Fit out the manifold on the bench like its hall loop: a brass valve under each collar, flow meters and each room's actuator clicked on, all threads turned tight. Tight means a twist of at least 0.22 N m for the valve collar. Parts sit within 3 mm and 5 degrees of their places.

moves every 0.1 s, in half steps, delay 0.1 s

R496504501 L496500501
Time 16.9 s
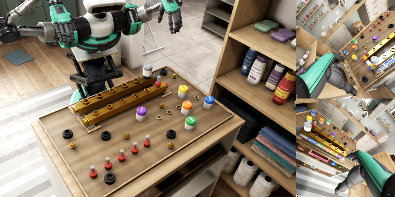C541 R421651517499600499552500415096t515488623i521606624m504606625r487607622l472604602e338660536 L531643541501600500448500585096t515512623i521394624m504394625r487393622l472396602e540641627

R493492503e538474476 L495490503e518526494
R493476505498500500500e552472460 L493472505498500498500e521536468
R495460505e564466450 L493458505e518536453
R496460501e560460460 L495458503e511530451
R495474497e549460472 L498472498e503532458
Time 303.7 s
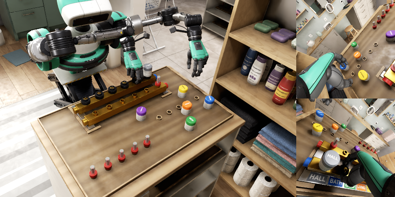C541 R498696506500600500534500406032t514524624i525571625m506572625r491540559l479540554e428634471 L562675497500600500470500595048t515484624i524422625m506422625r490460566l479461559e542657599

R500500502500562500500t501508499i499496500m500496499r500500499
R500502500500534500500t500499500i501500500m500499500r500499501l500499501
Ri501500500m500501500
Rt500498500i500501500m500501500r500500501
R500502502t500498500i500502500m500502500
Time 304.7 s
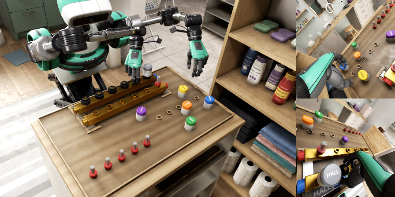C541 R499696506500600500490500401046t515517624i524578626m506579626r491540561l478540555e436635479 L562675497500600500470500595048t515484624i524422625m506422625r490460566l479461559e542657599

R498502500500462500500t500499501r500500504
R498502502500434500500r500500502l500500502
R498502502500414500500t500499500r500500502e447488450
R498500502500404500500l501500502
R496500499500400500500
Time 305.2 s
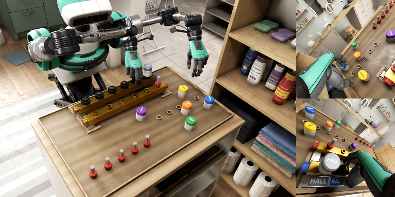C541 R499696506500600500537500407047t515516625i524578626m506578626r490540565l478540558e430634472 L562675497500600500470500595048t515484624i524422625m506422625r490460566l479461559e542657599

R496502499500400500500e430522427
R497502497500400500500l500500501
R498502498500404500500t500505500i499494500m500494500e435536441
R498504498500416500500t500511500i499489500m500489500
R498504498500436500500t500512500i500489500m500489500
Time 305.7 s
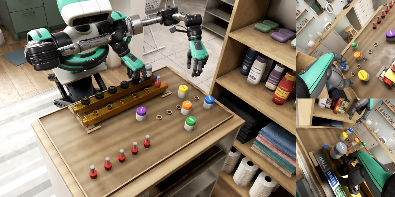C541 R498696506500600499594500466042t515518624i524575626m506575626r490540566l479539559e414640456 L562675497500600500470500595048t515484624i524422625m506422625r490460566l479461559e542657599

R498502500500466500500t501501500i500500499m500499499
R497502503502500500500t501505498i499498498m500498497r500501498l500500498
R497504503502536500500t501512497i499495498m500495497r500500497
R499502504502566500500t501513497i499493499r500500497l501500497e535456538
R501502504500588500500t501514497i499490499m500490498r500500497
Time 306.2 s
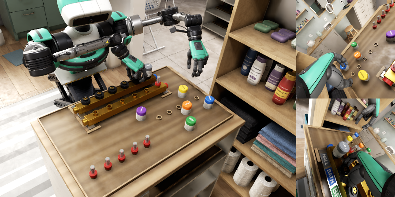C541 R498696506500600500596500473033t515524624i524572625m506573625r490540564l478540558e410644452 L562675497500600500470500595048t515484624i524422625m506422625r490460566l479461559e542657599

R502500502500600500500r500500497l501501498
R502502502500604500500m499489497r500500497l501501498e568460572
R502502502500604500500r500500497l500500498
R502502502500604502500l500500498
R500502502500598502500t503515497r500501497l500500498e559494568
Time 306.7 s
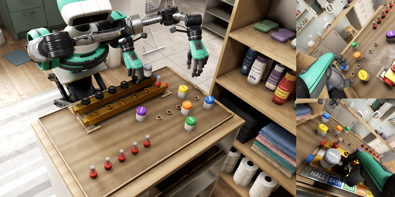C541 R499696506500600501545500410032t514524624i524571626m506572625r490540560l479540554e425634467 L562675497500600500470500595048t515484624i524422625m506422625r490460566l479461559e542657599

R500502502500588502500
R500500502498566500500t501508499i499495499m500495499r500500499
R500502502500538500500t500501500i500499500m500499500r500499501l500500501
R498502502500504500500t500499500i500501500m500501500
R497502503500466500500t500499500i500502500m500502500r500500501
